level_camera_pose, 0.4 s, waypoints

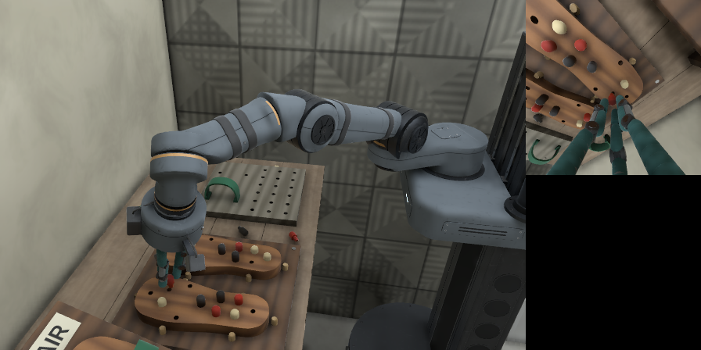R -180 582 575, -21 95 21, -28 14 -95, 19. Camera 648, 0 54 84, 100 0 0
R455646394479595521472514405019

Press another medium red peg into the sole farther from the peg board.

R453648395480596519472513405014
